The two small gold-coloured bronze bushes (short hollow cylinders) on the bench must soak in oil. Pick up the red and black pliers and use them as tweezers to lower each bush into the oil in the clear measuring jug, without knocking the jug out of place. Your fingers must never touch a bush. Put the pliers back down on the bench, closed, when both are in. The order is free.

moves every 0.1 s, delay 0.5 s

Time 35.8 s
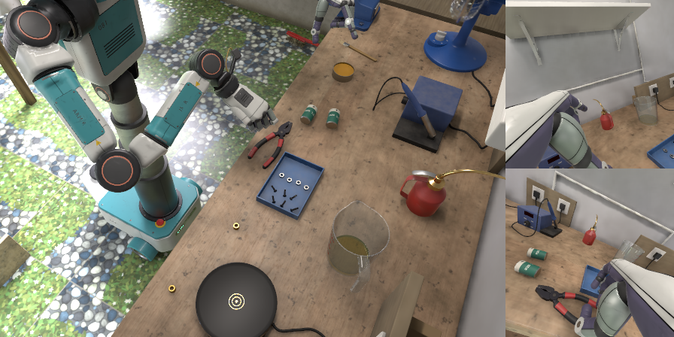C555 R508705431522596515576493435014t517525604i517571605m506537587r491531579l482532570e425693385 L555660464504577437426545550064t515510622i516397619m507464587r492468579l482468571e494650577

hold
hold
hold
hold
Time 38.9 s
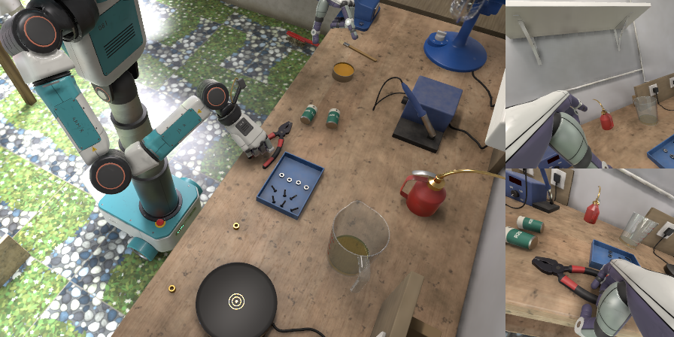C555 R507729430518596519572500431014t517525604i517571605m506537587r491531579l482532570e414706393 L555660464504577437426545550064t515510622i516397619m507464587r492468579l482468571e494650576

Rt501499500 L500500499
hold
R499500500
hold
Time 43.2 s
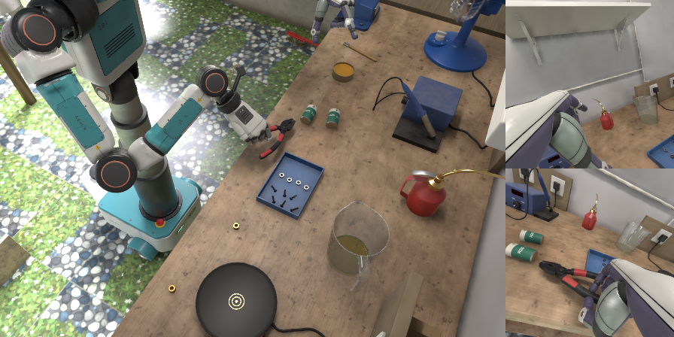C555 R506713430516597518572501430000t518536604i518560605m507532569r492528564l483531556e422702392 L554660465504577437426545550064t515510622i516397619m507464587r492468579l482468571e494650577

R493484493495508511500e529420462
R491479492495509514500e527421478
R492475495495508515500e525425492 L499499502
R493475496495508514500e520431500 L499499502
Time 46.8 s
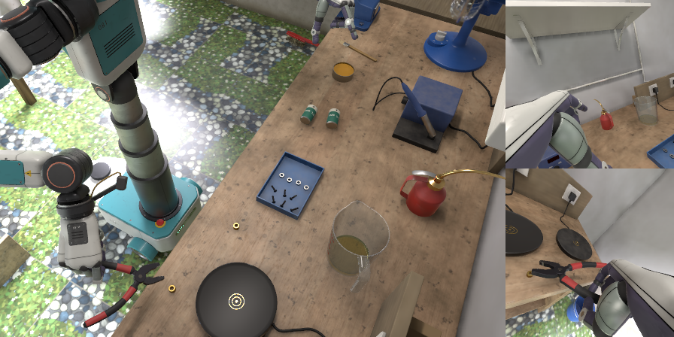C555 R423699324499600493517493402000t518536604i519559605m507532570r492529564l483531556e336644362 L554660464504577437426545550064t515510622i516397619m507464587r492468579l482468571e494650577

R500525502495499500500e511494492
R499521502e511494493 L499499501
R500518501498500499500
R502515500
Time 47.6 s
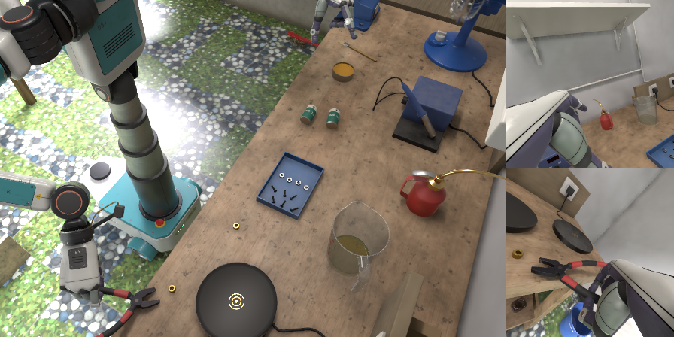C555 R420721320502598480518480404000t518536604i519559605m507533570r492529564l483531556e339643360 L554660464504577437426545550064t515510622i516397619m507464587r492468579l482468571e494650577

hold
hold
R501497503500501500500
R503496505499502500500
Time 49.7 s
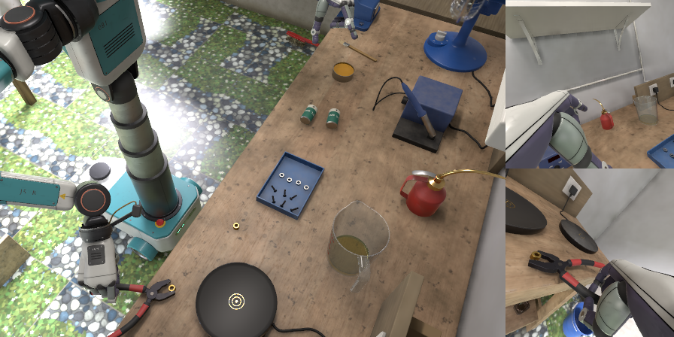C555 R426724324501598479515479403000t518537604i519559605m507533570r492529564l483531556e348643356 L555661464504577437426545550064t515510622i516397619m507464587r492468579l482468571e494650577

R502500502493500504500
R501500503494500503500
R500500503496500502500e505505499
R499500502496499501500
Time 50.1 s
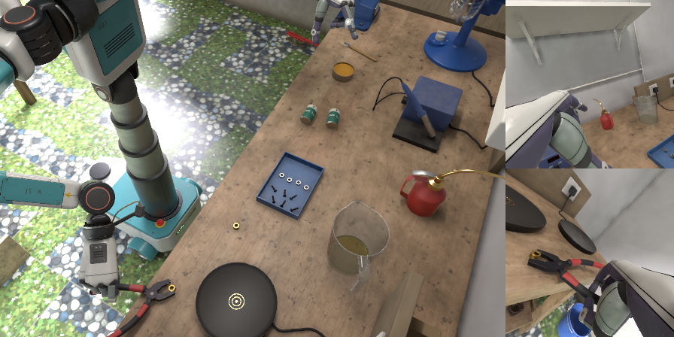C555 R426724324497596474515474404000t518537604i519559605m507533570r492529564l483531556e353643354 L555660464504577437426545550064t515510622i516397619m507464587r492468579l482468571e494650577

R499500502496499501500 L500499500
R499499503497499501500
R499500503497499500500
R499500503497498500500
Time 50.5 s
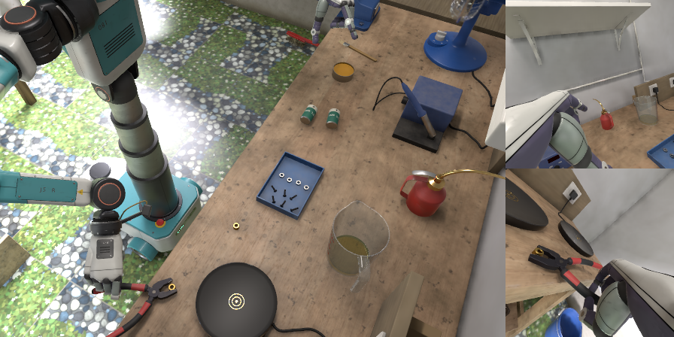C555 R427724325492593465517467407000t518537603i519559605m507533570r492529564l483531556e357644353 L555660464504577437426545550064t515510622i516397619m507464587r492468579l482468571e494650577

R499500503497498500500
R499500502496499500500
R499500502496498500500
R499500502497498500500
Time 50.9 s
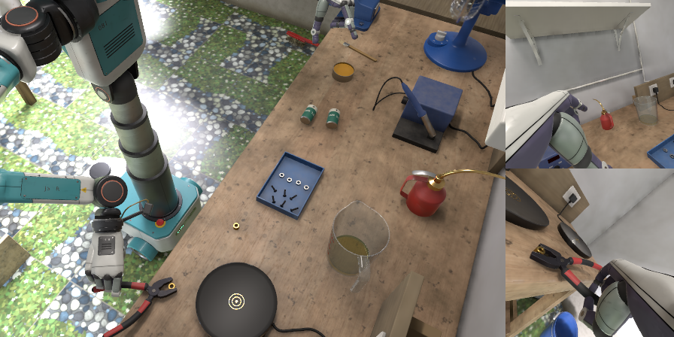C555 R426724325491591461518463409000t518537603i519560605m507533570r492529564l483531556e358645353 L555660464504577437426545550064t515510622i516397619m507464587r492468579l482468571e494650577

R498499502497498500500
R498499503496498499500
R499500502496499499500
R501499502496499500500t502516491
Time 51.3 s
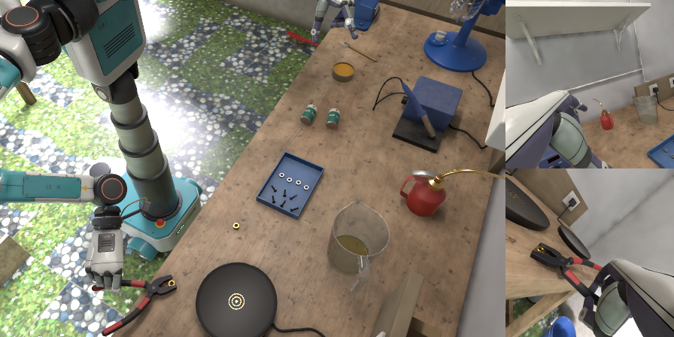C555 R426724326492589456520458411000t518537603i519560605m507533570r492529564l483531556e358646353 L555660464504577437426545550064t515510622i516397619m507464587r492468579l482468571e494650577

R501499502496498500500
R499499502497498499500
R499499502496499499500e497505501 L499499500
R499499502496499500500
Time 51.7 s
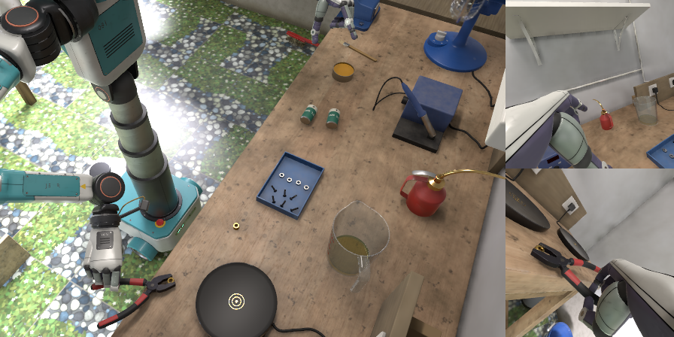C555 R425725327495587451521454414000t518537603i519559605m507533570r492529564l483531556e358646353 L554660464504577437426545550064t515510622i516397619m507464587r492468579l482468571e494650577

R498499502496499500500 L499500499
R498498502496499499500
R498498502496499499500
R499498502496499500500
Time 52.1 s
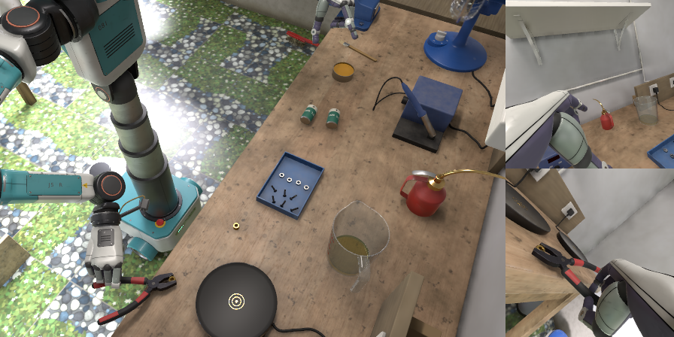C555 R425724327497585447523449417000t519537603i519559605m507533570r492529564l483531556e358648353 L555660464504577437426545550064t515510622i516397619m507464587r492468579l482468571e494650577

R499498502495499500500
R499498502495499499500 L500499501
R499497502494498499500
R499497502494498500500
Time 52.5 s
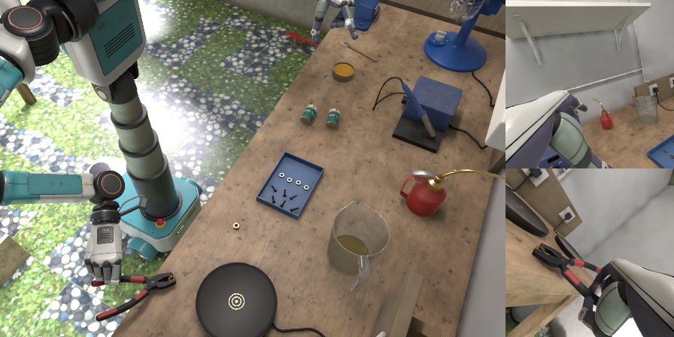C555 R425724328499582442523444420000t519537603i519559605m507533570r492529564l483531556e358649353 L555660464504577437426545550064t515510622i516397619m507464587r492468579l482468571e494650577

R499497502494498500500
R499496502494498499500
R499496502494499499500e498506501
R499497501494498499500e497505501
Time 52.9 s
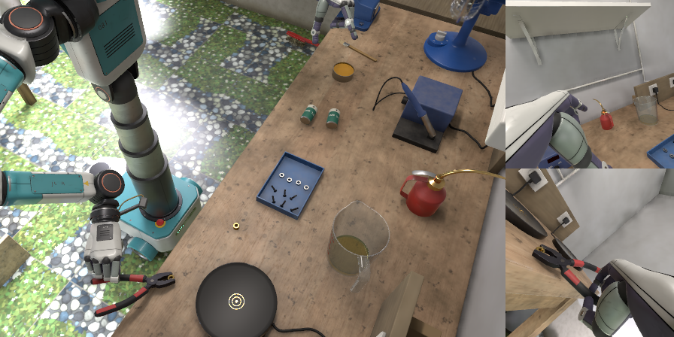C555 R425723328500577437524438425000t519537603i519559605m507533570r492529564l483531556e360650353 L555660464504577437426545550064t515510622i516397619m507464587r492468579l482468571e494650577

R499497501494497498500
R499497500494497496500
R499498500494497496500
R499498501494496496500
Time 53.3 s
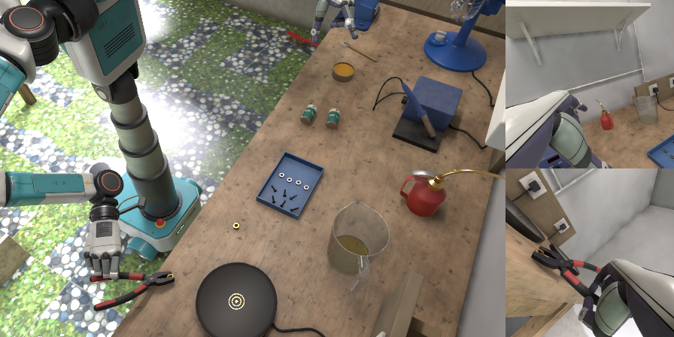C555 R425722329503572431526432431000t519537603i519559605m507533570r492529564l483531556e360651353 L555660464504577437426545550064t515510622i516397619m507464587r492468579l482468571e494650577

R499498501494496496500e496505502
R499498500495496496500
R498498500495496496500
R499497501495496495500 L499500500
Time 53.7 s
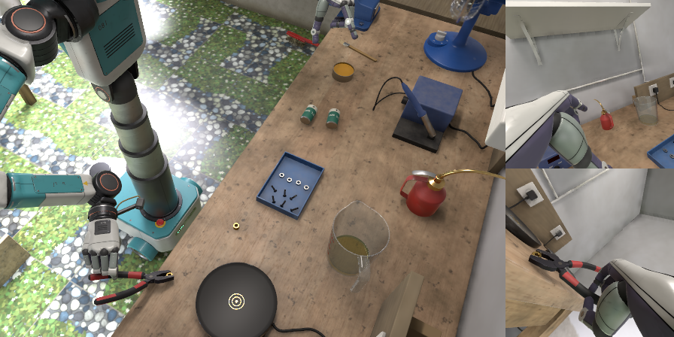C555 R424721329508565424525425439000t518536604i519559605m507533570r492529564l483531556e360653353 L555660464504577437426545550064t515510622i516397619m507464587r492468579l482468571e494650577

R499496501496496494500
R499496499497496492500 L500500500
R498494498499497490500 L500500500
R497491499501497487500 L499499500
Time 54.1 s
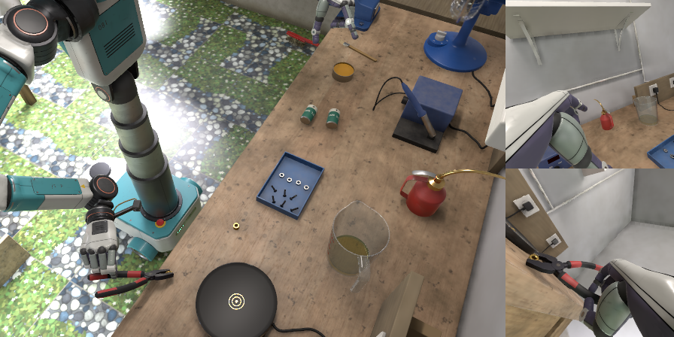C555 R425720328517557420524419447000t517536604i519559604m507533570r492529564l483531556e359655354 L555660464504577437426545550064t515510622i516397619m507464587r492468579l482468571e494650577

R498488499502496484500t506518488i503485488
R499483498501496483500
R499477497500496484500i503486490
R500471498499496484500
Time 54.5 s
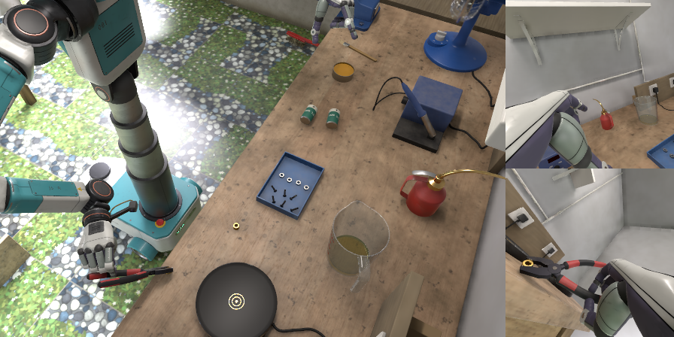C555 R425718328527551418519414453000t516536605i519558604m507533570r492529564l483531556e358655354 L555661464504577437426545550064t515510622i516397619m507464587r492468579l482468571e494650577

R501466498498496485500
R501464497497496485500
R501465496497497486500
R501471497498497488500t508519487i503487491
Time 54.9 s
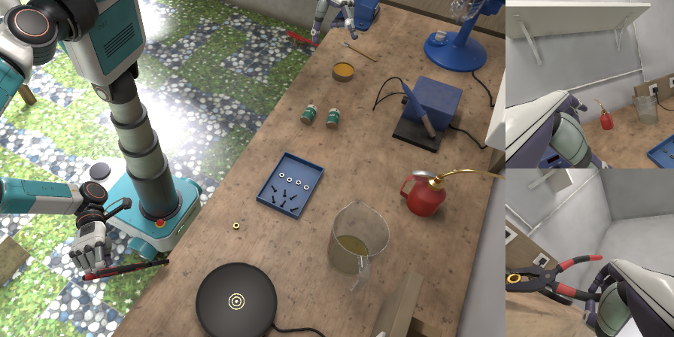C555 R425712327543544421501412452000t513536605i520557603m507533570r492529564l483531556e354653355 L555660464504577437426545550064t515510622i516397619m507464587r492468579l482468571e494650577

R501478498498497491500
R500488500499499495500
R500496500
R500499500
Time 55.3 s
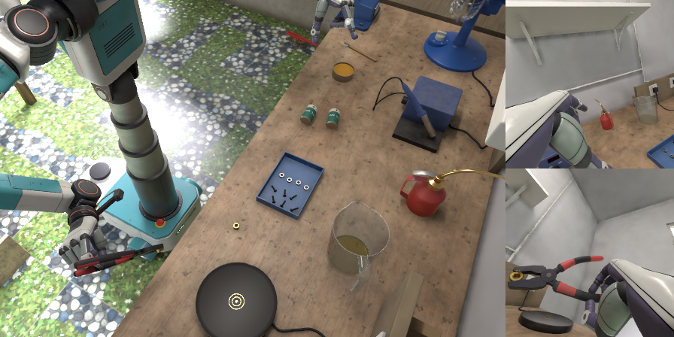C555 R426697326556531423484413454000t513536605i519557603m507533570r492529564l483531556e348648357 L555660464504577437426545550064t515510622i516397619m507464587r492468579l482468571e494650577

Rt509519486
Li500499500
Lt517491502i501493497m499497506r500500501
Lt547462497i504480490m497475528r498493515l499499505
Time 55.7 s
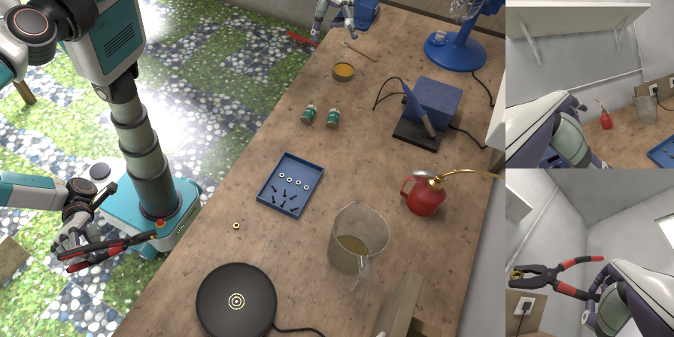C555 R426689325561523424476414455000t514536605i519557603m507533570r492529564l483531556e346646357 L555660464504577437426545550064t515510622i516397619m507464587r492468579l482468571e494650577

Lt559433480i508473484m497427534r494455538l492481525
Lt540413461i509471478m498402512r492415530l482444530
Lt500419455i507481482m500412484r493405503l478424511
Ri503487492 L499499501t481447469r497434483l484432488
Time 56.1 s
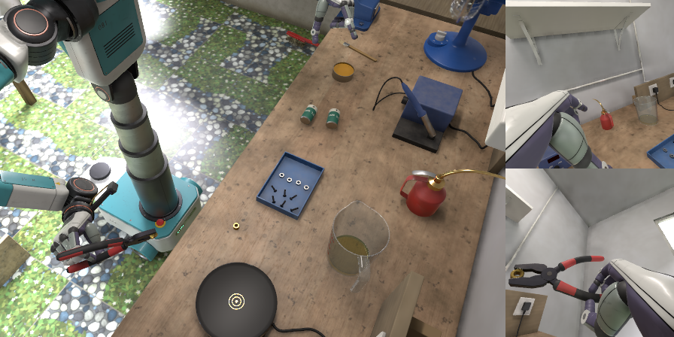C555 R426689325561523424476414455000t515536605i519557603m507533570r492529564l483531556e346646357 L555660464504577437426545550064t515510622i516397619m507464587r492468579l482468571e494650577

R500499501 Lm501482485l494461480
R501499500 L501500501t489492496m501494494r500490491l500485488
R502499501 L499499499t493497499r499493492l501495494
R510497504 L496497490500501500500t496498499m500498498
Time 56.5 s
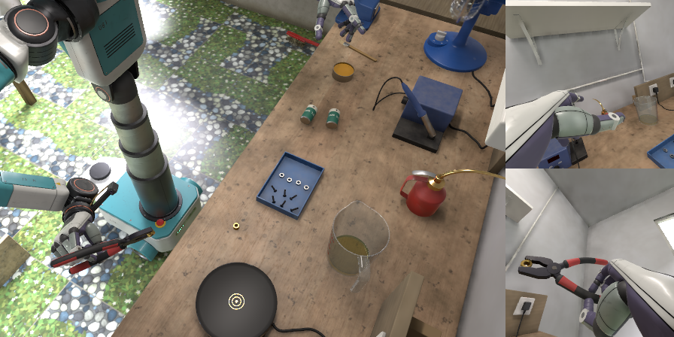C555 R426689325560523424476414455000t517536605i519558603m507533570r492529564l483531556e346646357 L555661464504577437426545550046t581436597i524366600m503383620r485410619l470435602e494650577

R521495508499500499500 L494496478500503500500l500498498
R532494512497501499500 L492495466500505500500l500500499
R539493514496502500500 L490493458500506500500r500499499
R542492515497502500500 L489492455500506501500
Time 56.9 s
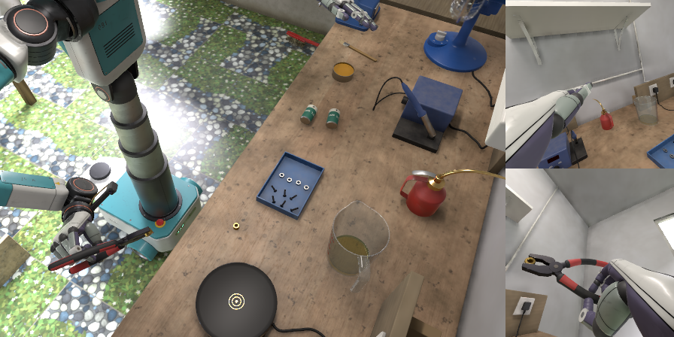C555 R426689325561523424476414455000t518536605i519558604m507533570r492529564l483531556e346647357 L555660464504577437426545550027t558398575i526360593m504351598r483363598l460381583e494650576

R544492516497501500500 L488493455500506500500
R544492517497501500500 L488492455499507500500l500500501
R543492517497501499500e534525501 L488492455499507500500e516500462
R543492516496500499500e530529505 L488492455500506500500
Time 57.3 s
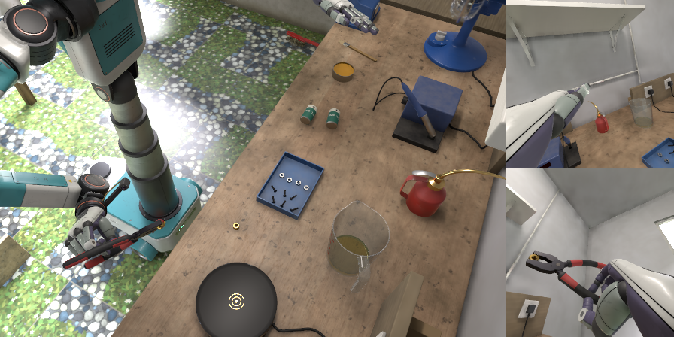C555 R437687329560520423475413458000t518536605i519558604m507533570r492529564l483531556e357652354 L552658453501577437429545554026t555396574i526360593m504350597r482359593l460380581e501654566

R543493516497500500500e529530508 L488491456500506500500
R543492517497501500500e530532512 L488492456499506500500l500499499
R543492517497501500500e531534515 L489493455499506500500l500500499
R543492516496501499500e531533518 L488492455499506500500
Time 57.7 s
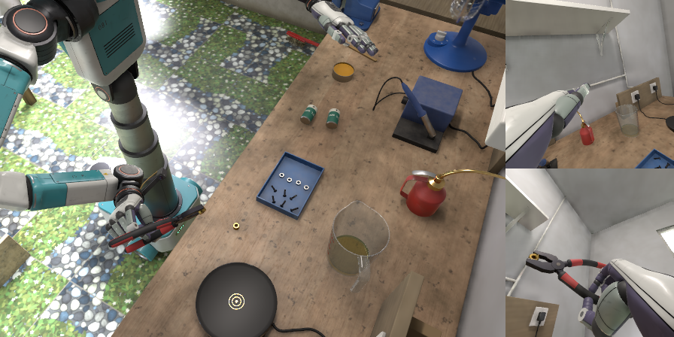C555 R457684336558517420475411463000t519536605i519558604m507533570r492529564l483531556e373661353 L547655432493577437434544561026t555396574i526360593m504350597r482358592l460380581e509656549

R543492516496501499500e533531521 L488492455500506500500
R543492517497500500500e536521519 L488491455500506500500
R542492517497500500500e540511517 L487492456499506500500l500500501
R543491517496501499500e542505517 L488491456499506500500
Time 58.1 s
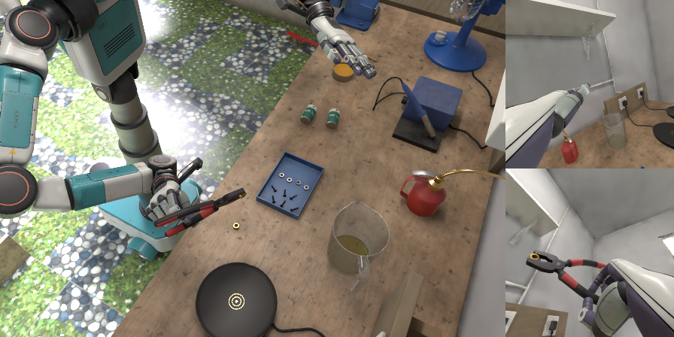C555 R476681343557513419474409468000t519536605i519558604m507533570r492529564l483531556e387676358 L541652412487577438440544567026t555396574i526360593m504350597r482358592l460380581e513654531

R544492515497501500500 L489493454499506500500
R543492514497500500500 L488493454499506500500
R540493511497500499500 L487494456500505500500l500499499
R533496498498500500500 L486499459500504500500l500500499
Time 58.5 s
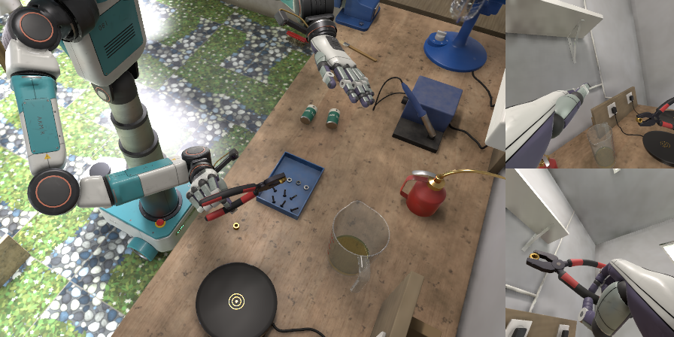C555 R496678351555508417474407473000t519536605i519558604m507533570r492529564l483531556e403686366 L536649392480577439447544573026t555396574i526360593m504350597r482358592l460380581e514652511

R526498482499500500500 L485506463
R520501468e515490504 L484511466499501500500
R515502461e512489501 L484514468
R512503460e510491501 L484517472l500500501e485500476
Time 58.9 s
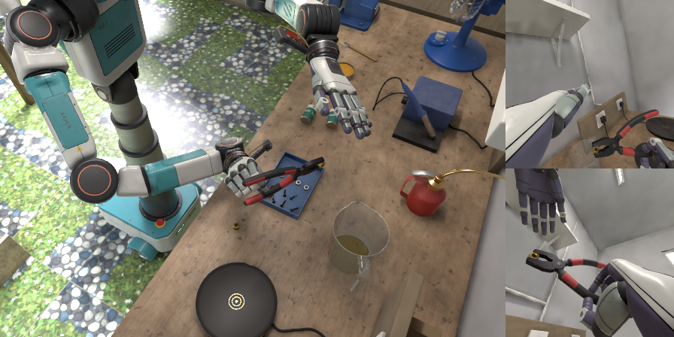C555 R515675357554503416473406479000t519536605i519558604m507533570r492529564l483531556e422686376 L531646371474576441454544577026t555396574i526360593m504350597r482358592l461380582e509648489

R509505464500500501500e509493502 L485519475e487498482
R505506477499500502500 L488521484499499501500e493501489
R502507490499500504500t504519485i503487492 L491522492e497506498
R501506497498500506500 L494521497499500502500l500499499e499506501
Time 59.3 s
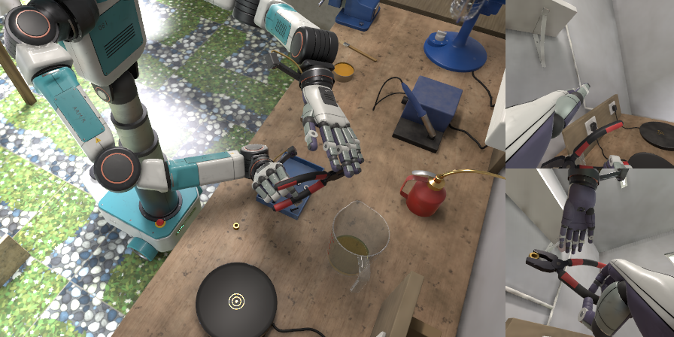C555 R527675347553502415473406481000t519536604i519558604m507533570r492529564l483531556e429683379 L524649355471576442457544579026t555396574i526360593m504350597r482358592l461380581e501647474

R500505499496499508500 L495516499499500503500l500500499e501504501
R499502500494499510500 L499510501499500503500e502502501
R500500501493500513500 L501503502499500504500e501500501
R501498501492500514500 L503499502499500504500
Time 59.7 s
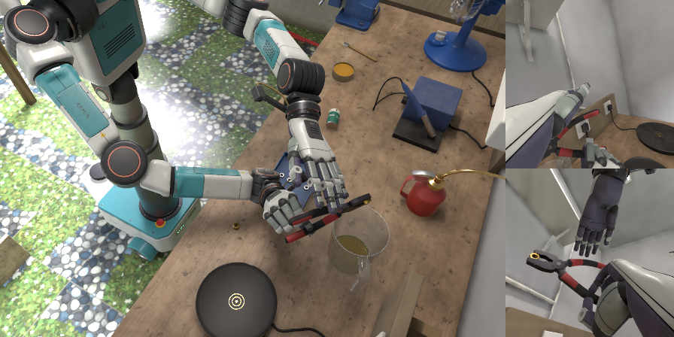C555 R531677335553502415474405482000t519536605i519558604m507533570r492529564l483531556e432681380 L519657345471576441456544578026t555396574i526360593m504350597r482358592l461380582e497647469

R501497502492499515500 L502498502499500504500
R501498501492499515500 L503500501499500504500l500500501
R502499500492499515500 L505500502498499504500e502499501
R503498501492498515500 L504498502498499504500e502496501
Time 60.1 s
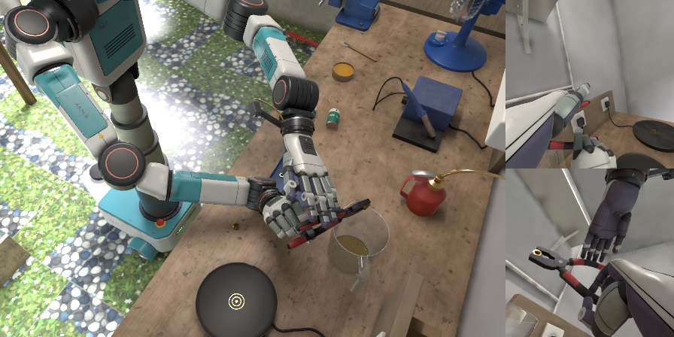C555 R532680334553503415489401489000t520536604i519559604m507533570r492529564l483531556e429680377 L517665344467573440454543578026t555396574i526360593m504350597r482358592l461380581e497649469

R503497501492497514500 L505497501499498504500l500500499
R503497499492496514500t501518486i503486491 L504498499499498504500l500500499
R503498498493496514500 L503498498498498504500l500500499
R501498499494497511500 L501499498499498503500m500499499l500501501e499497498
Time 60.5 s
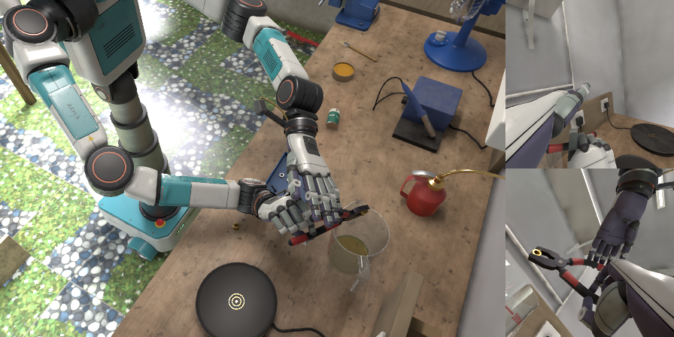C555 R532680334553505415510400500000t520536604i519559604m507533570r492529564l483531556e425678373 L518665345464571439452541577026t555396574i526360593m504350597r482358592l461380581e497650469

R501498500495498508500 L501499499499499502500
R501498500497499505500 Lr500501501
L499500500500500501500m500500499r501501502l501501502
R500498501 Lm500501501
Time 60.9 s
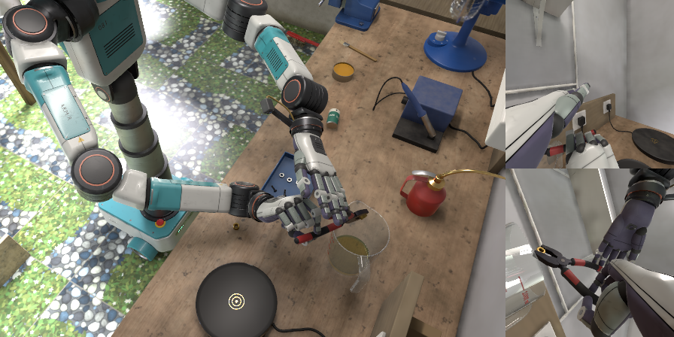C555 R534680334555507417534407516000t520537604i519559604m507533570r492529564l483531556e419673366 L521664345461566436446540574026t555396574i526360593m504350597r482358592l460379580e497649469

L498499501
Lr500500501l501502502
Lm500501501r500501501l501502502
L499500500l501502502
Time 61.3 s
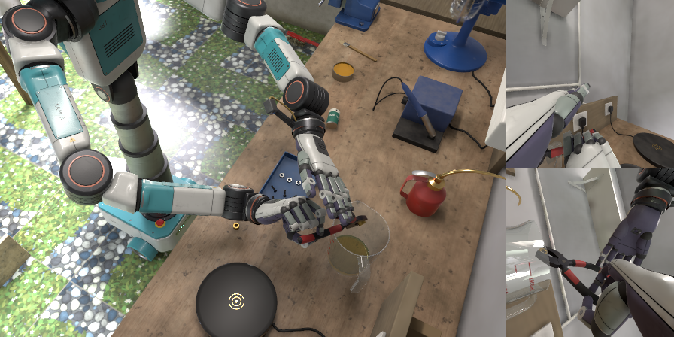C555 R534680333556507418544413522000t520537604i519559605m507533570r492529564l483531556e418671364 L522664344460564434444540573027t555396574i526360593m504349595r482358591l460379580e497649468

R502498501499498502500 L501499501499499503500l501501502
R505497501497496506500 L504497501498498506500r501502502e500498502
R507496501495495509500 L509496502497496508500r501503503e501496499
R509496501495494511500t500518487i503485490 L511495502495495510500l501502503
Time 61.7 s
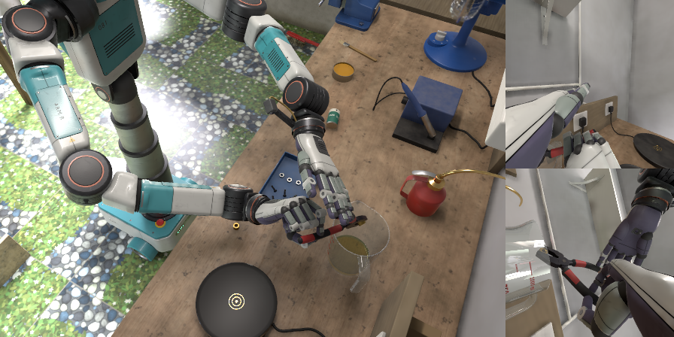C555 R534680333556508418544413522000t520537604i519559605m507533570r492529564l483531556e418671364 L522664344460564434443539572026t555396574i526360593m504350596r482357591l460380581e497648468

R511499500494493513500 L513498501495494511500r500503503l501501502
R511499501493493513500 L513499501494494512500r500503503l501502502
R511499501493492513500e502482495 L513500502493493512500l501503504
R511501501493492512500 L514502503493493512500l501502503
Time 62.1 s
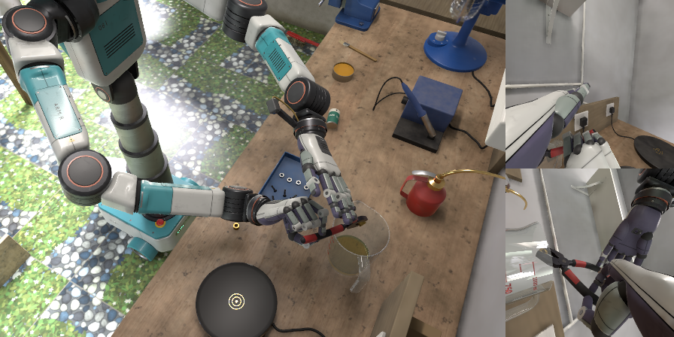C555 R536679334559508420548417527000t520537603i519559605m507533570r492529564l483531556e417669363 L524663345459560431439538570026t555396574i526360593m504350597r482358592l460379581e497648469

R512501502493492512500 L514503504493493512500l500501501
R512503503492492513500 L513505504493493512500
R512502503492492512500 L512506506492493512500
R511504504492492511500 L511508506491493512500r501501502l501500500
